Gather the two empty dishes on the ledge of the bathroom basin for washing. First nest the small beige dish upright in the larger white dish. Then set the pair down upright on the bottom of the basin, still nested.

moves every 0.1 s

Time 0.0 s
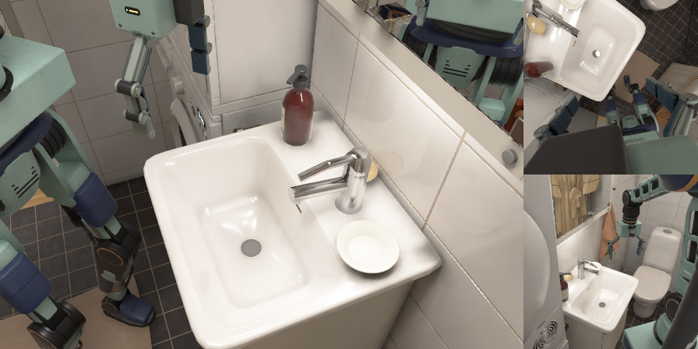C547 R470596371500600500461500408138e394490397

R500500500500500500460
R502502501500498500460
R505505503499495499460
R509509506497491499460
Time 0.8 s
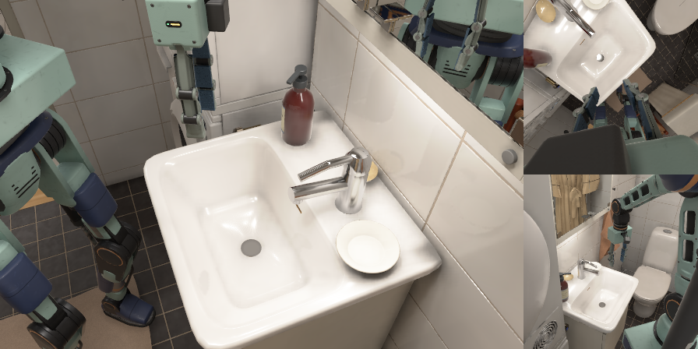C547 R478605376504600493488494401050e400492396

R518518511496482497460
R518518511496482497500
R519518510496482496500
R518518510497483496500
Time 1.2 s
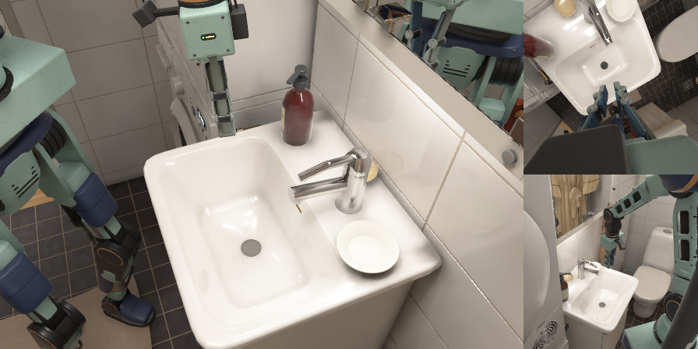C547 R486613381511599489515488402017e406493397

R518517511497483496500
R519517511497482496500
R519518511497482496500
R518518510497482495500
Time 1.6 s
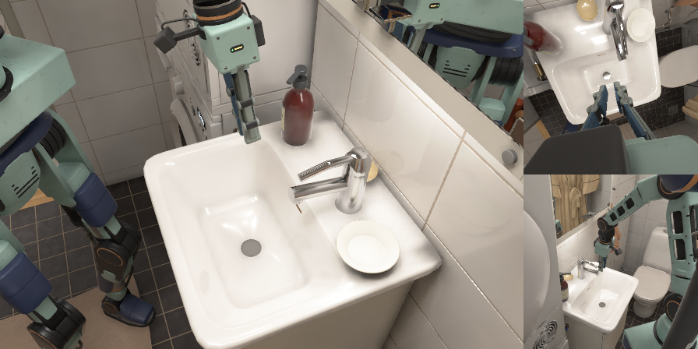C547 R496622386521597489543481412017e414497396

R518518510498482495500
R519518510498482496500
R520518510497483496500
R520518510498483496500
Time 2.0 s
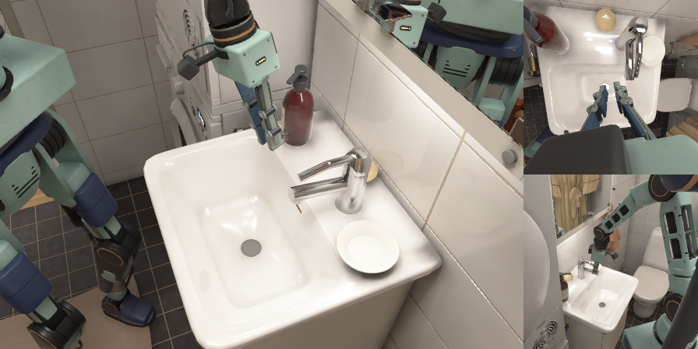C547 R503629390528596492561476425017e420500395

R519518511498482496500
R520519509498482496500
R521519510497482496500
R522519511497482496500
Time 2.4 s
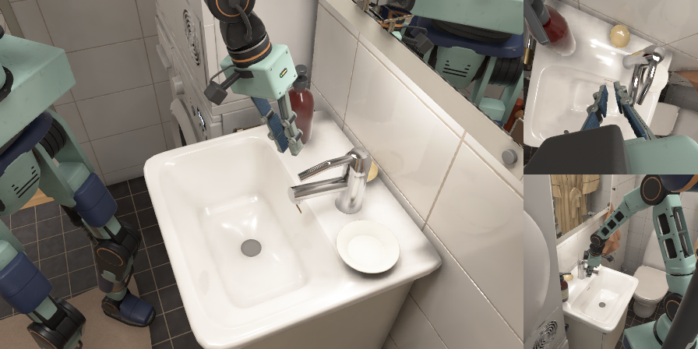C547 R512637395534594497578470445017e428506392

R523519511497482496500
R524520510497483496500
R526520511496483496500
R527520512494483496500
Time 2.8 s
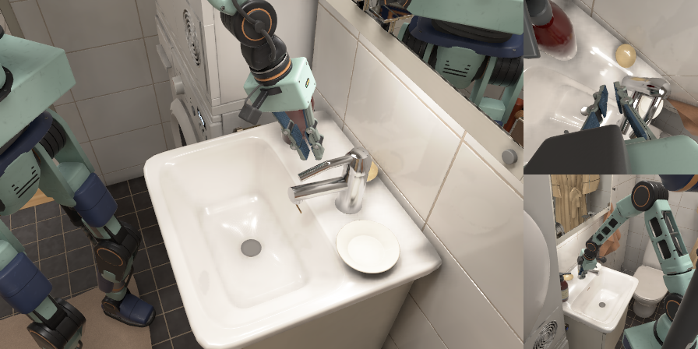C547 R523646399539592501588463469017e438514390

R528521512493483496500
R527519511493485496500
R525516509493488496500
R519511508494492496500
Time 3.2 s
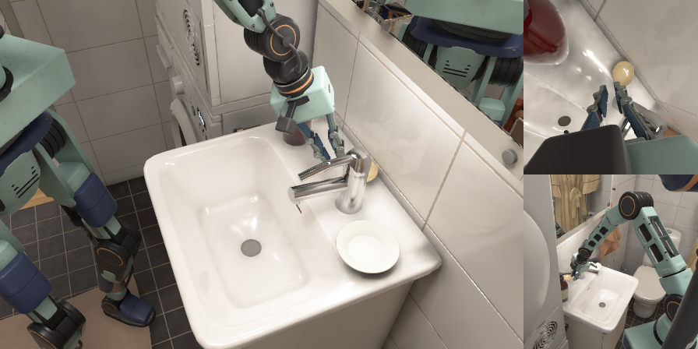C547 R534653404544590500590457492017e447523394

R513507506495495497500
R507503502
R504501501499499499500
hold
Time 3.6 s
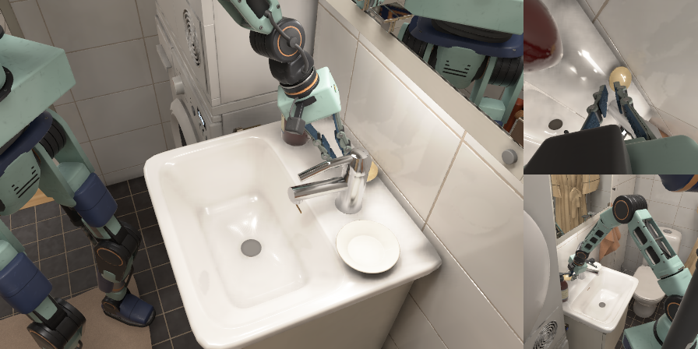C547 R537655405545589499589455497017e449526399

hold
hold
R502505500
R505510500499500500500
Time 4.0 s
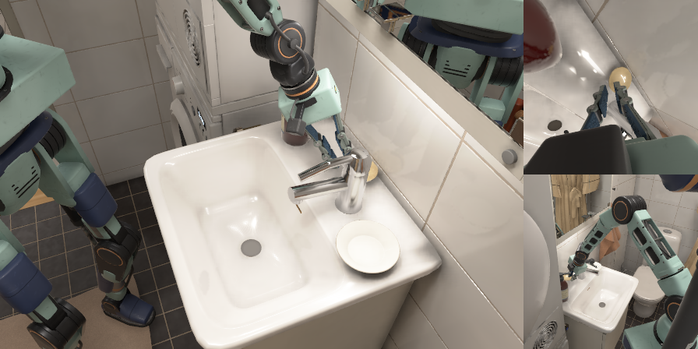C547 R538656405546589499589454497017e450527399

R507513500
R507512500
R505511499
R504508500
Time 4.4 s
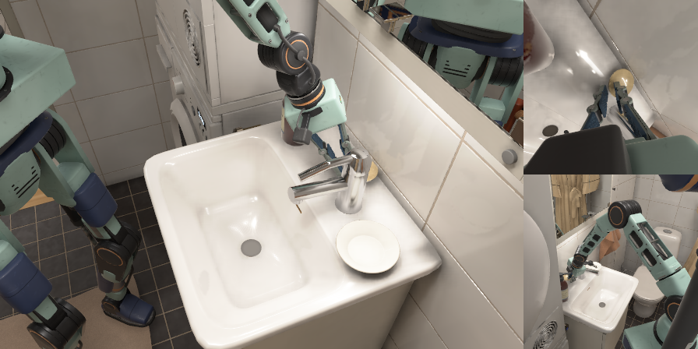C547 R540661405545589498589455497017e453531400

R502504500
hold
hold
R500501500500500500483
hold
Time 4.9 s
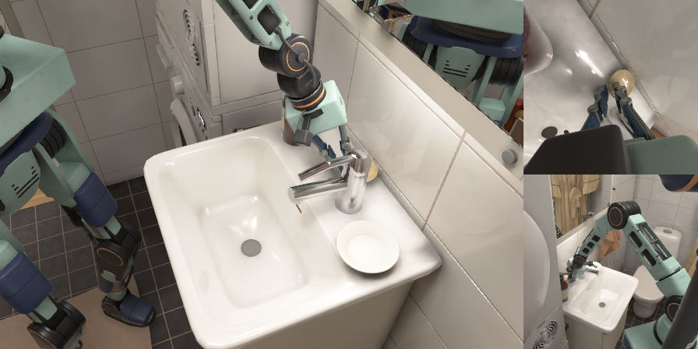C547 R541662405545589498589454497011e453532400

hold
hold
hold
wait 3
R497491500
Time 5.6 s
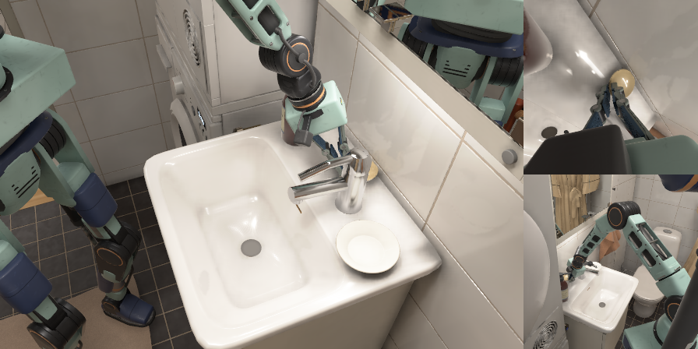C547 R541662405545589498589454497006e453532400

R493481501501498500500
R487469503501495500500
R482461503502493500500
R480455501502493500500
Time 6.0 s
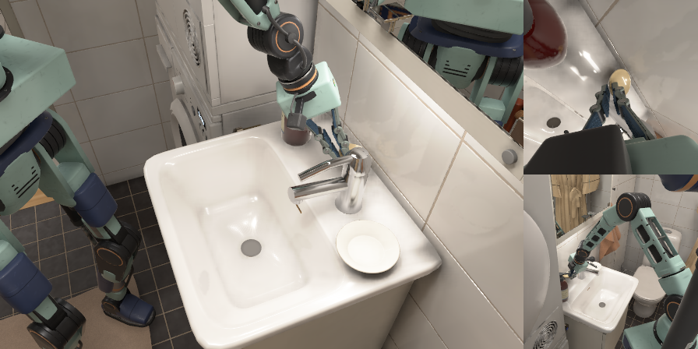C547 R536650406546589502589454502009e446522394

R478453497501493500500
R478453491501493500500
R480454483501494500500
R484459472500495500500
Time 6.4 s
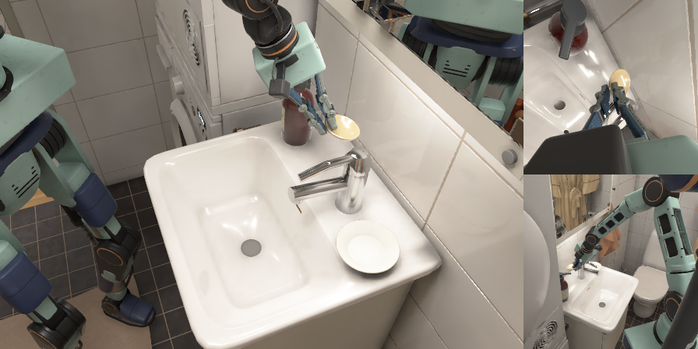C547 R526630402547588507588453510009e430510381

R488466463
R494478454500500500500
R501491449499502500500
R508506449499503500500
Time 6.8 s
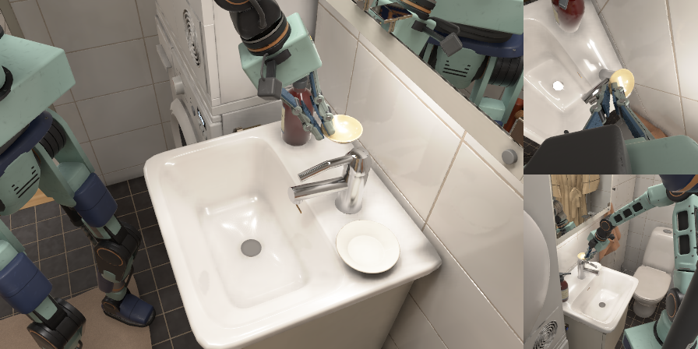C547 R523620383546588506588453512007e420508368

R513517452499504500500
R514529457499504501500
R516536463499504501500
R516542472499504500500
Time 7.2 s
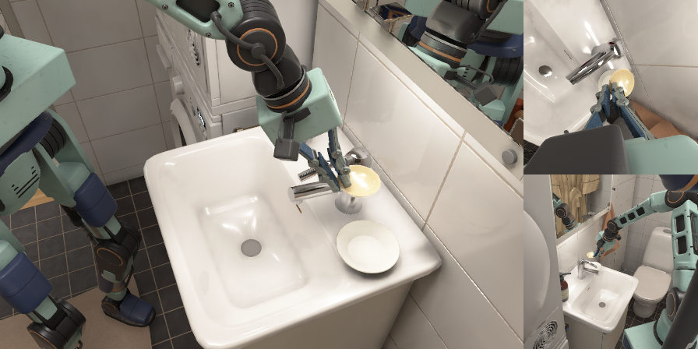C547 R530631364545589503589455507006e426518358

R516544479500504500500
R514541486
R512536492499502500500
R508526497
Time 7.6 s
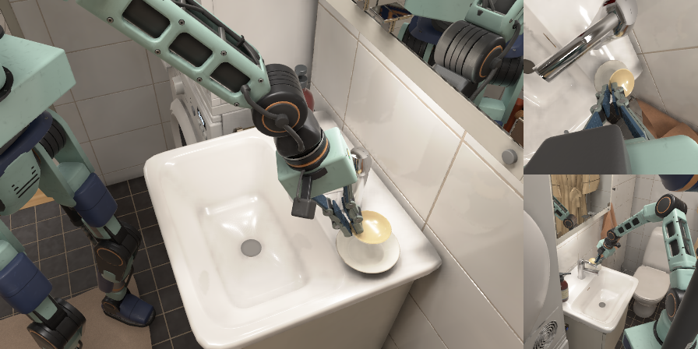C547 R536649357545589502589455503006e436531355

R506516500
R503507500
hold
R501500501
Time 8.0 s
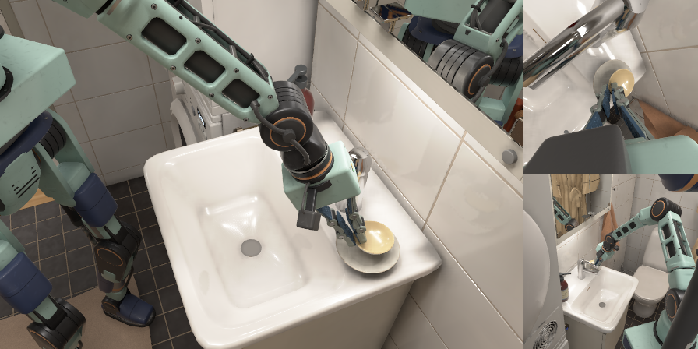C547 R537653357545589501589455503006e439534356

R500500501
hold
hold
R501505500501500499500
R502511501
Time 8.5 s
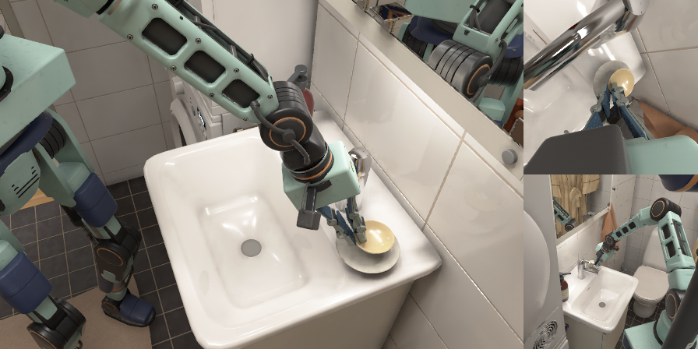C547 R538654357545589501589455503006e439535356

R502514501
R502512501
R501510500
R501507499
